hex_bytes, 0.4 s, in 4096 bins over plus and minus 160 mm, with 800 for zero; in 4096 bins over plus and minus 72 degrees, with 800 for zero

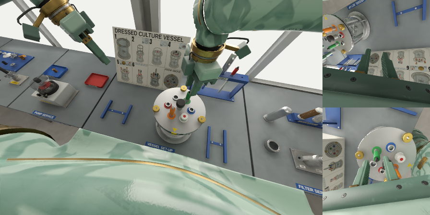R 100 284 229, 0 100 0, 22 -1 -98, 32. L -191 240 313, 40 91 -11, -63 36 68, 26. Base. Head 15 62. Camera 1385, 0 88 48, 100 0 0

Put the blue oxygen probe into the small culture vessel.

93971D6E880582C7D6B53800800800800800800C35800800800800800
